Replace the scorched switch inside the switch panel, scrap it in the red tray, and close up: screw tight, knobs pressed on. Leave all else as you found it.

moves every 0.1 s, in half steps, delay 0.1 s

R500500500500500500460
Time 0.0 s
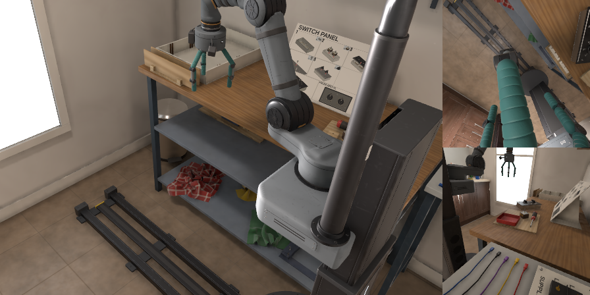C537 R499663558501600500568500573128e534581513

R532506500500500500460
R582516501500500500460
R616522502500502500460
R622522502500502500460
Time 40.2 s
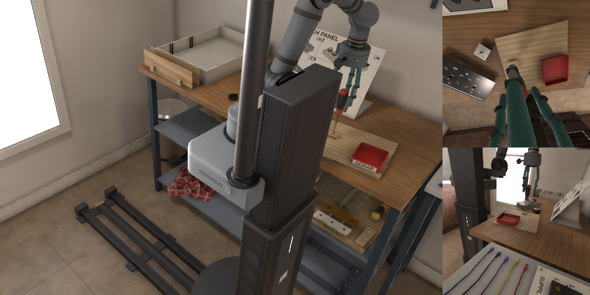C537 R620676565500600500600500492063e575576539

R502504501500500500460
R500500500500500500460
R500500500500500500460
R500500500500500500462
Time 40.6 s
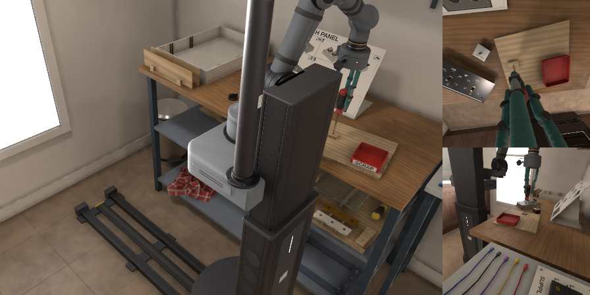C537 R620677565500600500600500492033e575576540

hold
hold
hold
hold
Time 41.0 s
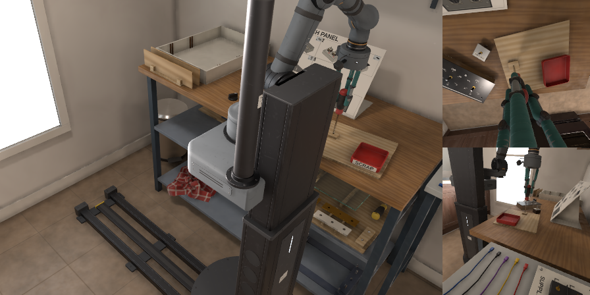C537 R620677565500600500600500492032e575576539

R500490500
R500480500
R500474500
R500470500
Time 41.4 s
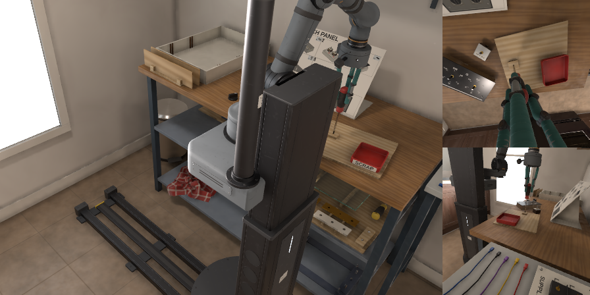C537 R620673565500600500600500492032e574575539

R500466500
R500466500
R500480500
R500494500
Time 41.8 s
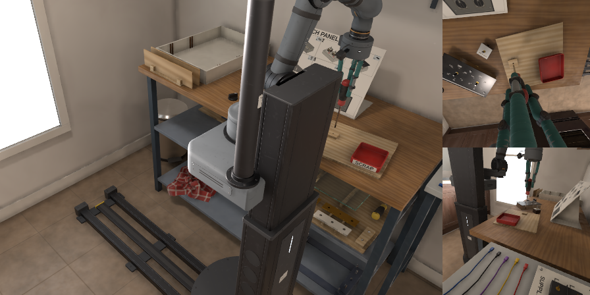C537 R620667565500600500600500492032e572574537

hold
hold
R482486515500540500500
R462472531500580500500
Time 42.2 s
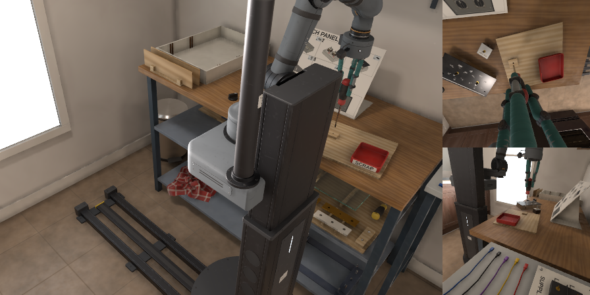C537 R620666565499600500599501487032e572574537

R453468539500594500500
R455470537500596500500
R462478531500596500500
R465486528500596500500
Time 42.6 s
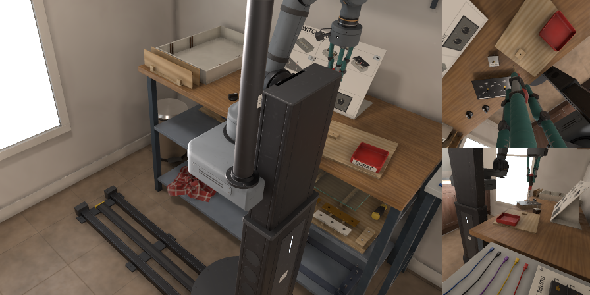C537 R610660573500600500566500425032e564574541

R465492528501596503500
R467494527502594501500
R470498526500594500500
R471500524500594500500
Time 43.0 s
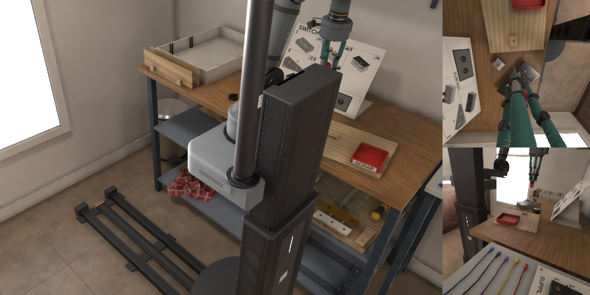C537 R603658579500600500499500400032e557574544

R473500524500594500500
R473498522500596500500
R473500522500596500500
R473500522502596501500
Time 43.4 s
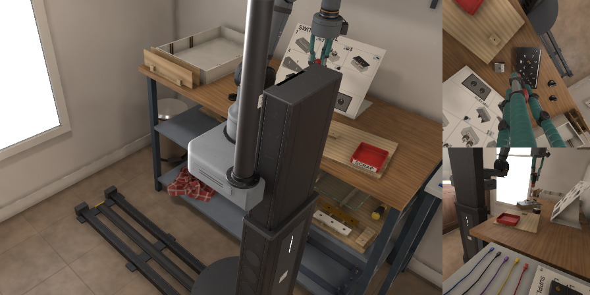C537 R596658585500600500432500426032e552575548

R473500522502594501500
R474498521500594500500
R474500521500596500500
R474502521500592500500
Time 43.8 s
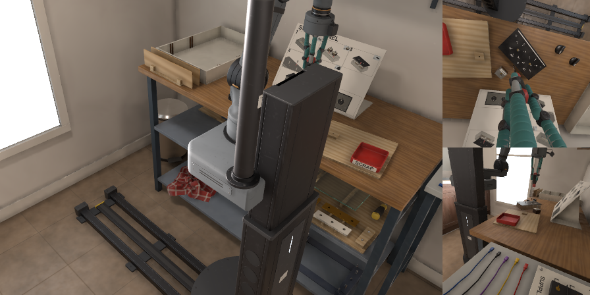C537 R591658589500600500400500490032e548575550

R480518514500566500500
R489532509500538500500
R497524503500518500500
hold
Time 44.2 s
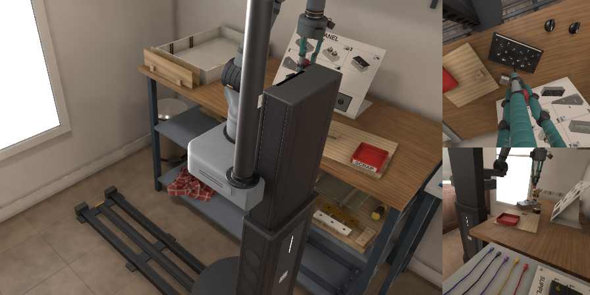C537 R587662592500600500406500533032e545577553

hold
hold
R499510502
R499520502
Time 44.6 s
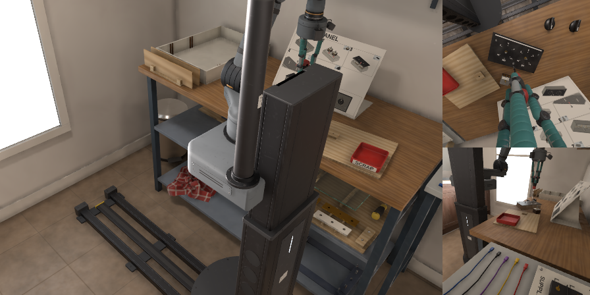C537 R587663592501600500406501534032e545577553

R498524499
R498520499502494501500
R500512500500456500500
R500504500500416500500
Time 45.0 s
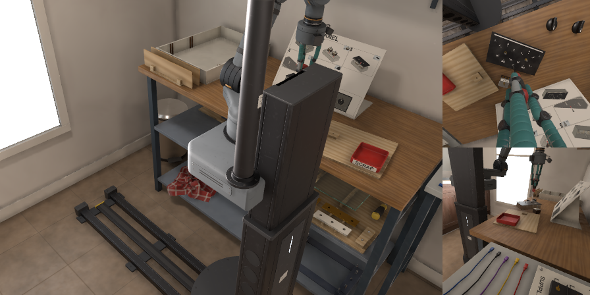C537 R587668592500600500404500528032e546577554

R500502500500400500500
R499500502500398500500
R499500502500396500500
R500500500500396500500
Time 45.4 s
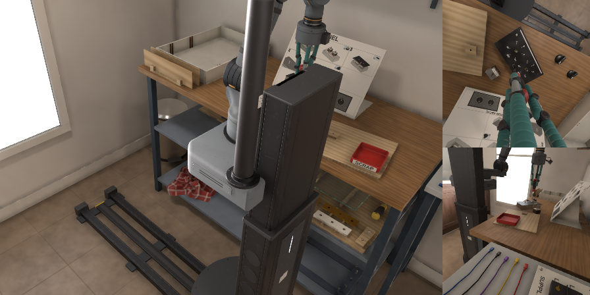C537 R587668592501600499417500445032e547577553

R500500500502398501500
R500500500502396501500
R500500500499396502500
R499500502500398500500
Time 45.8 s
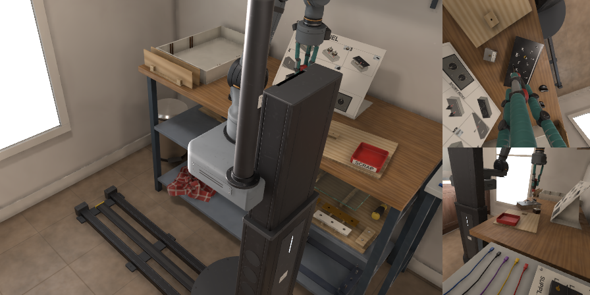C537 R587668592500600500472500404032e547576552

R500500500500398500500
R500500500500396500500e516494491
R500500500500396500500
R502500501500396500500
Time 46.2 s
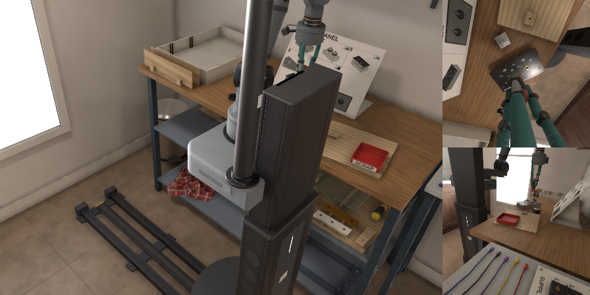C537 R587668592501600500548500412032e550575551

R502500501500396500500
R499500502500396500500
R499500502500396500500
R500500500502396501500
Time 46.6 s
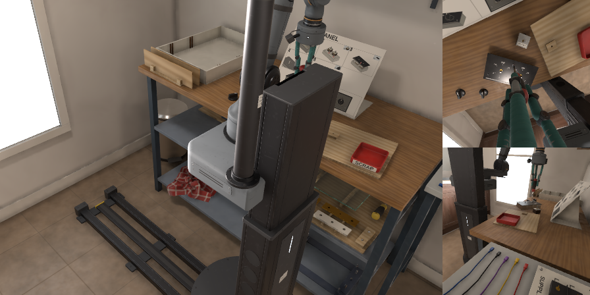C537 R587668592500600500597500474032e552574549

R500500500502398501500
R499500502500396500500
R499500502500396500500
R500500500502396501500
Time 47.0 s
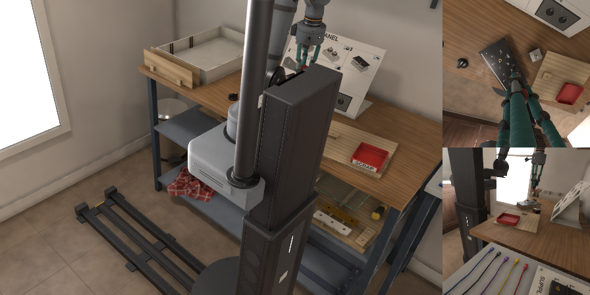C537 R587668592500600500580500559032e556574548

R500500500502396501500
R500496500500404500500
R499482502501442498500
R500470500503488499500
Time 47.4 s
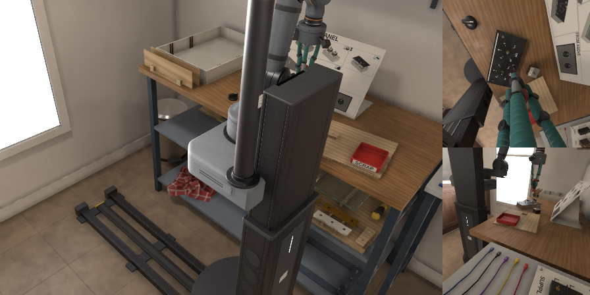C537 R587667592500600500530500595032e558574546

R501478498500542500500
R501492498499584502500
R499500502499600502500
R499500502500602500500
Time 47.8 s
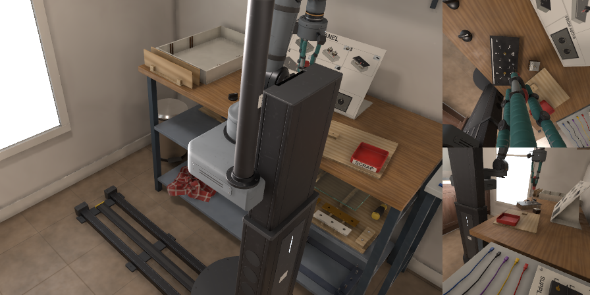C537 R587663592499600501565500576032e556573545

R500500500498602499500
R500500500500602500500
R500500500500604500500
R500500500500604500500
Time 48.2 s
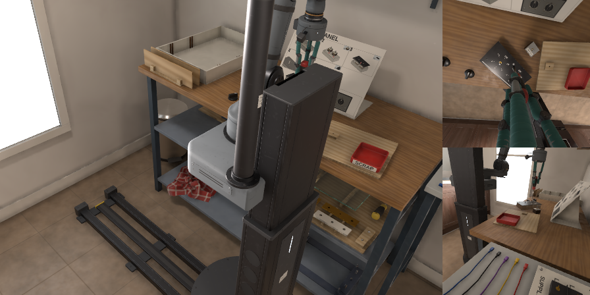C537 R587664592500600500600500507032e553573547

R500500500500602500500
R498500499500602500500
R500498500500604500500
R500498500500604500500
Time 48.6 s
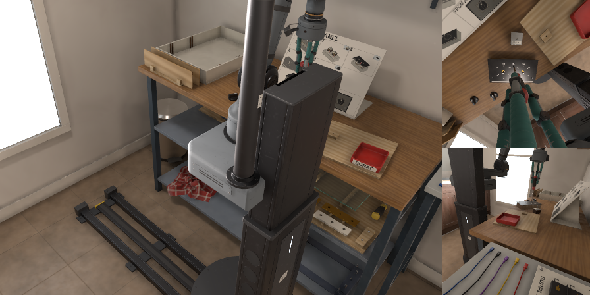C537 R587664592500600500575500434032e551574549

R501500498500604500500
R501500498500604500500
R500500500500604500500
R500500500501602498500
